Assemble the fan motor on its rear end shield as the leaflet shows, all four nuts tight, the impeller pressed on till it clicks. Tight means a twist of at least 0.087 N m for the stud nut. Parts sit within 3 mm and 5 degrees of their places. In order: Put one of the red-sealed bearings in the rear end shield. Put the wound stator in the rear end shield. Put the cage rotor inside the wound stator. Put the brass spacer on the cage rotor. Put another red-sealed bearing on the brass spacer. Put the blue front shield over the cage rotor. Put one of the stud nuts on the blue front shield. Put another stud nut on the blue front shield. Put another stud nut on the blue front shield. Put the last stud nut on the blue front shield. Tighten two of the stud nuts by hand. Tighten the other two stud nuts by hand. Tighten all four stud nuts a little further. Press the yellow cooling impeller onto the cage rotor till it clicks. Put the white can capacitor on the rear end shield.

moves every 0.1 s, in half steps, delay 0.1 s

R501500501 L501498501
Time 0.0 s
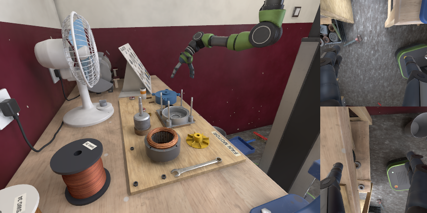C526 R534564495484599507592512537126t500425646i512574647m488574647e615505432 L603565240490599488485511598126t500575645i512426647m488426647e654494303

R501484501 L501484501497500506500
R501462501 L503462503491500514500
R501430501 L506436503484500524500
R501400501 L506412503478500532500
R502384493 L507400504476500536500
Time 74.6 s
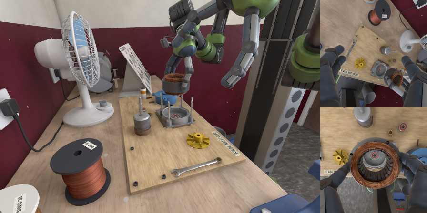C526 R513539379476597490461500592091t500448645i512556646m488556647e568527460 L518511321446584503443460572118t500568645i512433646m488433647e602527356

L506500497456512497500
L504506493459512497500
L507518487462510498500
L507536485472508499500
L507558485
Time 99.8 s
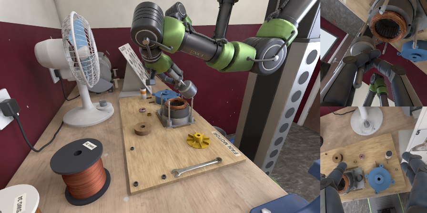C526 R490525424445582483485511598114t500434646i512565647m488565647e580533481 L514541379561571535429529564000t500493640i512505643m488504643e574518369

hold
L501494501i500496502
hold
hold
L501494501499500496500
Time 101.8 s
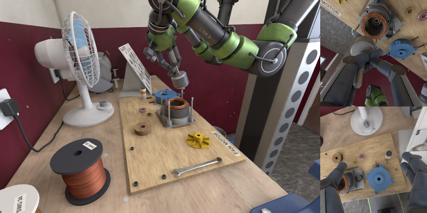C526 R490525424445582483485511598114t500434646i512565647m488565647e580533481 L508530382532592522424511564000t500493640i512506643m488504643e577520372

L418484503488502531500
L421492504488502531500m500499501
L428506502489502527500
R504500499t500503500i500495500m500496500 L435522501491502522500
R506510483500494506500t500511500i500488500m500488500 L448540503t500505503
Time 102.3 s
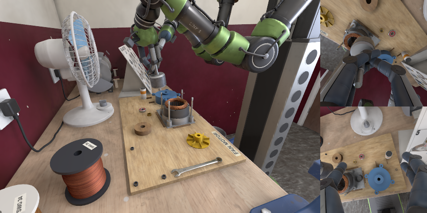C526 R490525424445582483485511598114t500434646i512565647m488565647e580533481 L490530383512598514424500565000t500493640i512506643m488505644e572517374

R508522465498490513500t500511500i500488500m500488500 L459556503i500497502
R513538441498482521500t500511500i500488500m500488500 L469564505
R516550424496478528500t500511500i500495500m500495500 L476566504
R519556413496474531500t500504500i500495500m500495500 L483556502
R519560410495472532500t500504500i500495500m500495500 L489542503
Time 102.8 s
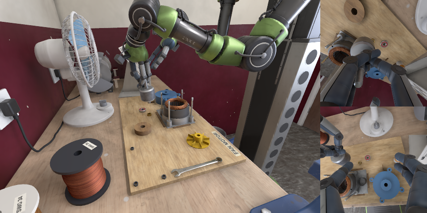C526 R491532413438574476474509596084t500450646i512551646m488551647e585533483 L481543383508599512424498565000t500494640i512505643m488505644e571516375

R518562409495470532500t500504500 L494522503
R518560411495472532500t500522497i500483499m500484499
R516554418496474528500t500505500i500495500m500496500 L501498501
R515546431495478524500t500497500i500502500m500502500
R511536445497482520500
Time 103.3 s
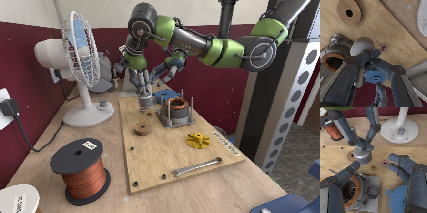C526 R494544394429558461454503589060t500462645i512539646m488540646e589533486 L479548384508599512424498565000t500494640i512505643m488505644e571517375

R508526462497488514500 L503494500499500501500
R506514478
R505506490498496504500
hold
hold
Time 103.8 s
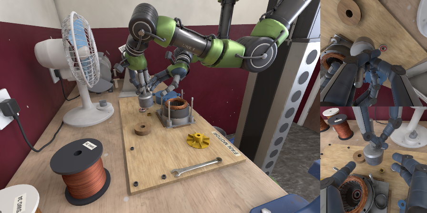C526 R495549387428552455447501585075t500454646i512546646m488546647e589533486 L479548384507599512424497565000t500494640i512505643m488505644e572517375

hold
R487510493500500497500
R472522482500500494500
R461530476502500493500
R458530476
R464526479
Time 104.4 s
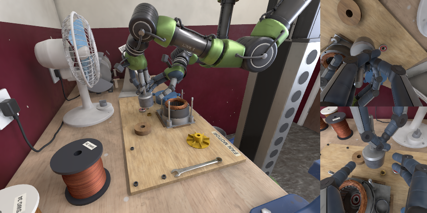C526 R491552384429554455447502585075t500454646i512546646m488546647e585533482 L479548384507599512424497565000t500494640i512505643m488505644e572517375

R472522482
R483512488
R494504494
hold
Rt500504500i500496500m500496500
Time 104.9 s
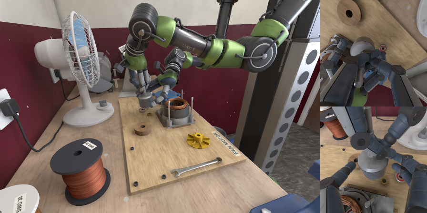C526 R485557381429555455447502585075t500454646i512546646m488546647e580532478 L479548384507599512424497565000t500494640i512505643m488505644e572517375

Ri500495500m500495500
Rt500505500i500495500m500495500
Rt500505500i500495500m500495500
Rt500505500i500495500m500495500
Rt500505500i500495500m500495500
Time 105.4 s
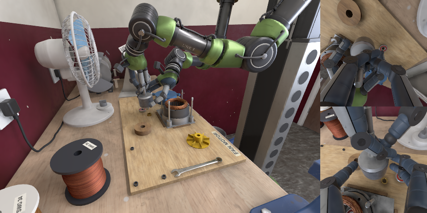C526 R485557381429555455447502585064t500459646i512540646m488540647e580532478 L479548384507599512424497565000t500494640i512505643m488505644e572517375

Rt500505500i500495500m500495500
Rt500505500i500495500m500495500
Rt500505500i500495500m500495500
Rt500505500i500495500m500495500
Rt500501500i500499500m500499500 Lt500504503i500498501m500500501
Rt500519494i500486497m500486497 Lt500503502
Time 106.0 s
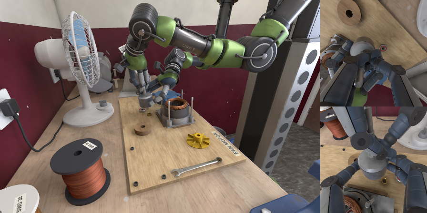C526 R485557381429555455447502585051t500465646i512534647m488534647e580533478 L479548383507599512424497565000t500494640i512505643m488505644e572517375

Rt500537485i500472492m500472492
Rt500547474i500462485m500461485 Lt500504502
R501498501t500545476
Rt500545476i500461485m500460485
Rt500544477
hold
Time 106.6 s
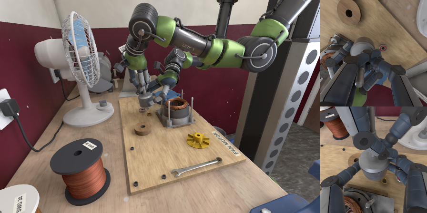C526 R485557380429555455447502585047t500469644i512533646m488534646e580532478 L479548384507599512424497565000t500494641i512506643m488505644e572517375

Lm500499501
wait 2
L503490500
L503486500
L501482499
L501478499
L501476499
L500474500
L500472500
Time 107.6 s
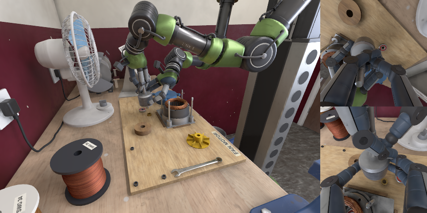C526 R485556380429554455447501585047t500469644i512533646m488534646e580532478 L479547384507599512424497565000t500494641i512506643m488505644e572517375

L500470500t500511505i500491503m500492502
L500474500t500503502i500498501m500498500
L500476500t500502502i500499501m500501500
L501476499t500501501i500501500m500502500
L501476499t500501501
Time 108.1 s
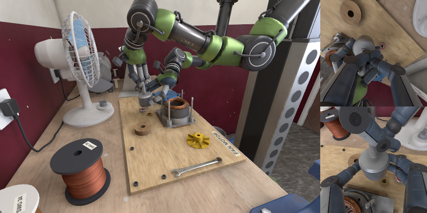C526 R485556380429555455447502585047t500469644i512533646m488534646e580532478 L479543384507599512424497565000t500493641i512505644m488505644e570516375

L503484500t500499500i500501499m500502499
L503486500i500502499
L503486500t500498499m500503498
L503484500t500497498i500503498
L503482500t500496498i500504498m500504498
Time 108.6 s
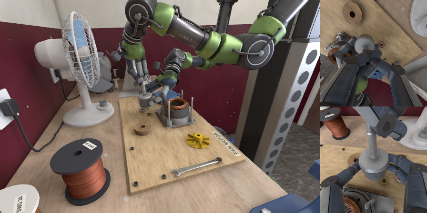C526 R485557380429555455447502585047t500469644i512533646m488534646e580532478 L478540383507599512424498565000t500493641i512506644m488506644e569515375

L503480500t500496498m500505498
L503482500t500495497i500505497m500505497
L503484500m500505497
L500484500t500494497i500506497m500506497
Lt500493496i500506497m500506497
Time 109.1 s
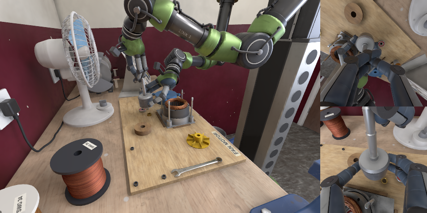C526 R485557381429555455447501585047t500469644i512533646m488534646e580532478 L478536383507599512424498565000t500493640i512506643m488507643e568514375

L501488501i500507496m500507496
L503488500t500492495
L503484500t500491494i500508495m500508495
L503484500m500509495
Lt500513506i500489504m500489504
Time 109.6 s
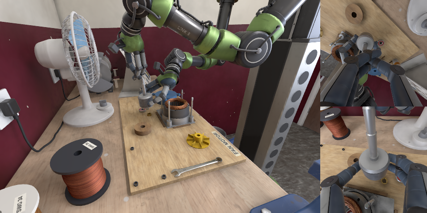C526 R485557381429555455447502585047t500469644i512533646m488534646e580532478 L478534383507599512424498565000t500492640i512507643m488507643e567513375

L501492501t500513506i500489504
Rt500543478i500460484m500459484 Lm500490503
hold
L504498502
hold
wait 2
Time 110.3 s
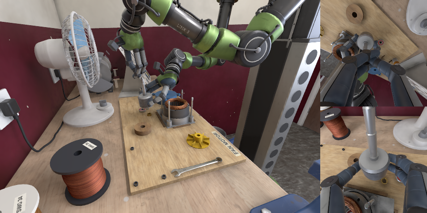C526 R485557381429555455447502585047t500469644i512533646m488534646e580532478 L478532383507599512424498565000t500493641i512504643m488504643e566513374

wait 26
Rt500543479m500459483
hold
hold
hold
hold
hold
hold
hold
hold
hold
hold
hold
hold
hold
L503484500t500513505i500490503m500490503
L504474496t500520506i500483504m500483504
L514472489499504501500t500528506i500476504m500476504
L524480485496508501500t500531506i500473504m500474504
L530486485496510501500t500530507
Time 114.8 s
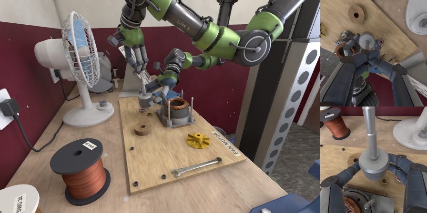C526 R485557381429555455447502585047t500469644i512533646m488534646e580532478 L479529382507599511425498566000t500495638i512503641m488503640e565512374

L529490487497508500500m500475507
L519494491
hold
hold
hold
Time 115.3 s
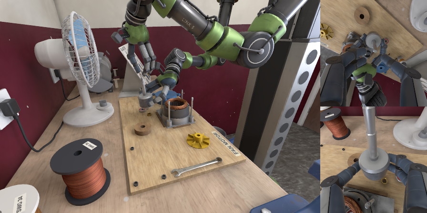C526 R485557380429555455447502585047t500469644i512533646m488534646e580532478 L483528379507599509428499569029t500524646i512477646m488478647e567513373

L504514504494502500500
L505530509489502500500
L507546513486502500500
L505550511487500498500
L505550509490500498500
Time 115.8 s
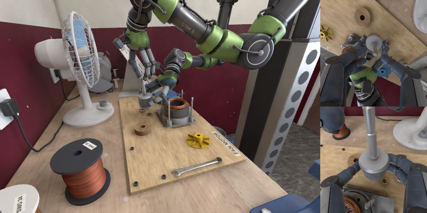C526 R485557381429555455447502585047t500469644i512533646m488534646e580532478 L483533381508600504428503570029t500524646i512477647m488478647e569515375

Rt500543480i500460483 L506548506
L507542502
L506534500
L506520500
hold
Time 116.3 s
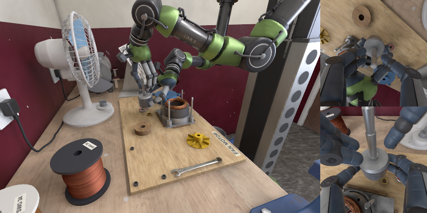C526 R485557381429555455447502585047t500469644i512533646m488534646e580532478 L484543381509600500428506570029t500524646i512477647m488478647e572517377

hold
hold
Lt500495500i500505500m500505500
hold
Lt500495500i500505500m500505500
Lt500495500i500505500m500505500
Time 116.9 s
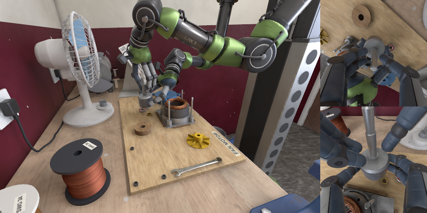C526 R485557381429555455447502585047t500469644i512533646m488534646e580532478 L484544381509600500428506569022t500520646i512481647m488481647e573518377

Lt500495500i500505500m500505500
Lt500495500i500505500m500505500
Lt500495500i500505500m500505500
Lt500495500i500505500m500505500
Lt500495500i500505500m500505500
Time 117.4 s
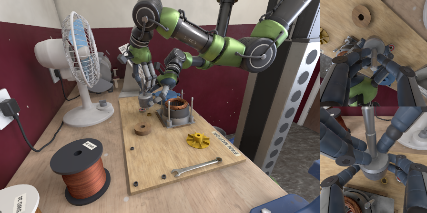C526 R485557381429555455447502585047t500469644i512533646m488534646e580532478 L484544381509600500428506569009t500513646i512487647m488488647e573518377

Lt500500499i500505500m500505500
Li500501500m500505500
Lt500492497i500506498m500505498
Lt500478490i500515493m500513493
Lt500476488i500517491m500514492
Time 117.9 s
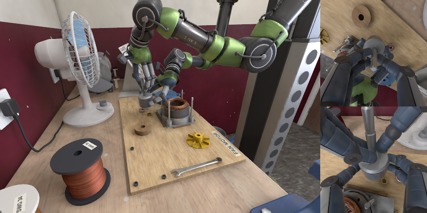C526 R485557381429555455447502585047t500469644i512532646m488533646e580532478 L484544381509600500428506569002t500511645i512489647m488495646e573518377

Lt500480489i500518491m500510494
Lt500479488i500522489m500509495
Lt500476486i500525487m500510494
Lt500474484i500527486m500512493
Lt500471481i500530483m500514491
Lm500514491
Lt500471481
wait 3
R503498500500500500500
hold
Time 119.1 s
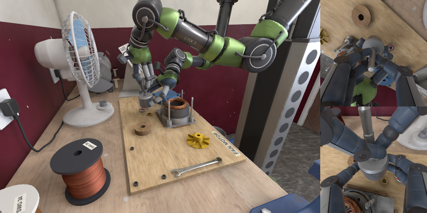C526 R485557380429555455447501585047t500468645i512532645m488533646e580532478 L484544381509600500428506569000t500507644i512489647m488504641e573518377

Li500531482
hold
Rt500541482i500465486m500464486
Rt500520495i500483496m500483496
Rt500499500i500500501m500500501
Rt500498500i500502500m500502500
Rt500498500i500503500m500503500
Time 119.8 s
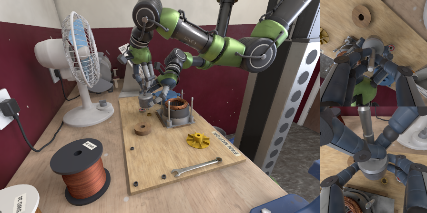C526 R485557380429555455447501585049t500466645i512532646m488533646e580532478 L484544381509600500428506569000t500507644i512488647m488504641e573518377

Rt500497500i500503500m500503500
Rt500490500i500509500m500509500 Lt500475485i500529483m500511493
Rt500489500i500512500m500513500 Lt500477486i500528484m500510494
Rt500491500i500509500m500510500
Rm500504500
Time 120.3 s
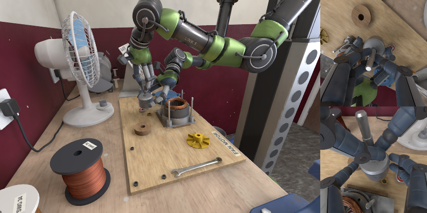C526 R485557380429555455447501585067t500458645i512541646m488543646e580532478 L484544381509600500428506569000t500507644i512489647m488504641e573518377

hold
Rm500499500
hold
Rm500499500
hold
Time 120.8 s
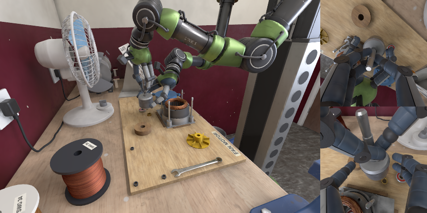C526 R485557380429555455447501585076t500453645i512545646m488547646e580532478 L484544381509600500428506569000t500507644i512489647m488503641e573518377

hold
R518484513 Lt500477487i500529483
R533472524499500499500 L503492500
R547458535 L503480503
R548450545500504497500 L503464503
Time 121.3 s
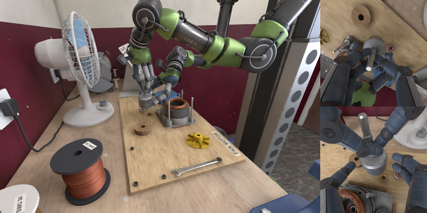C526 R488554383430555455447502585075t500453645i512545646m488546646e582533479 L484544381509600500428506569000t500507644i512489647m488503641e573518377

R534440565500512489500 L503444503t500475486i500530482m500511493
R515430585503522477500 L507424502499502501500
R499424600505528470500 L533416499496502501500t500473483i500533480m500513492
R491420607505532468500 L564422500494502500500
R491422607505532468500 L599448500492502500500
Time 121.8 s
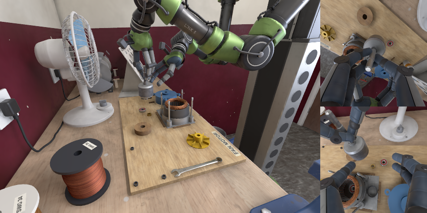C526 R493541399433565464458507591075t500453645i512545646m488546646e588533485 L487532381508600499429506570000t500507644i512489647m488504641e570516376

R492422604504532469500 L617476502492504500500
R492430593504528472500 L616498500492504500500
R492440582504524475500 L600510501492502500500
R493454562503520480500 L572518501
R494466547503514486500 L545522501
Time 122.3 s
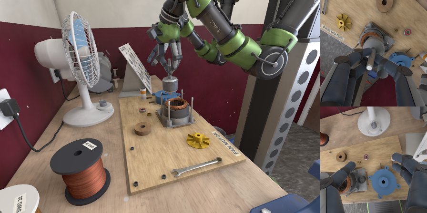C526 R491526420442579479480511597075t500453645i512545646m488546646e583533483 L509529381507600493430510571000t500507644i512489647m488504641e584524378

R498480527503510492500 L523516501t500473484i500534479
L511506500
hold
hold
hold
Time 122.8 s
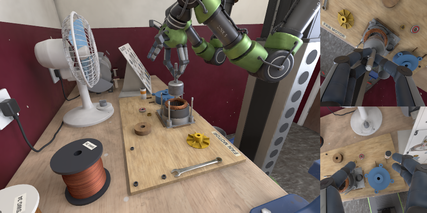C526 R490523424445582483486511598075t500453645i512545646m488546646e580533481 L513532381508599492430511571000t500507644i512489647m488504641e590527379

hold
L503512500
L501530499499502501500
L504540499
L504536499
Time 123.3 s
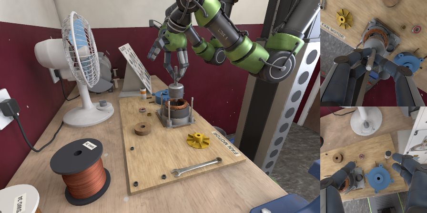C526 R490523424445582483486511598075t500453645i512545646m488546646e579533481 L513536381507599492430511571000t500507644i512489647m488504641e591527379

L503522500
Li500534478
R501498501 L501498501
hold
hold
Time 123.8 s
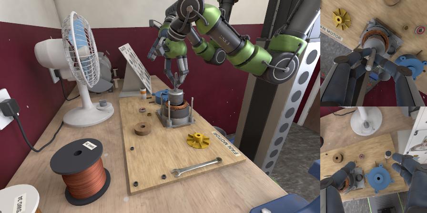C526 R490523424445582483486511598075t500453645i512545646m488546646e579533481 L513540381507599492431511571000t500507644i512489647m488504641e594528379

hold
hold
hold
L503494500
hold
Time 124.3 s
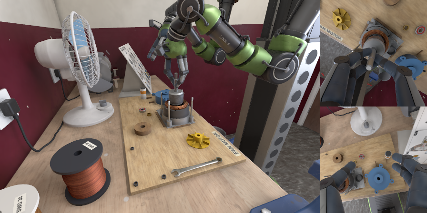C526 R490523424445582483486511598075t500453645i512545646m488546646e579533481 L513540381507599492431511571000t500507644i512489647m488504641e594528379

Lt500474485i500535477
hold
hold
L504496502
L504500502500498500500
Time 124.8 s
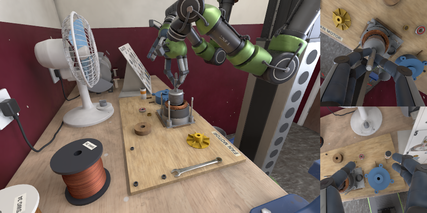C526 R490523424445582483486511598075t500453645i512545646m488546646e579533481 L513541381507599492431511571000t500507644i512489647m488504641e595528379

L503504503
L501506501
L501508501
L501508501
L503508500
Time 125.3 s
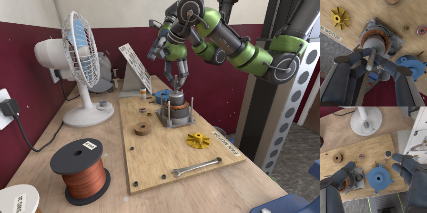C526 R490523424445582483486511598075t500453645i512545646m488546646e579533481 L513543381507599492430511571000t500507644i512489647m488504641e596529379

L503506500
L503506500
L501506501
L501508501
L503508503
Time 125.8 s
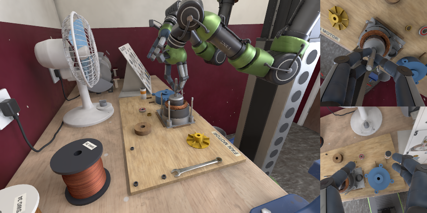C526 R490523424445582483486511598075t500453645i512545646m488546646e579533481 L513546381507599492430511571000t500507644i512489647m488504641e597529379

L504508502
L504508502i500536476m500513491
L503508500
L501508501
L501506501
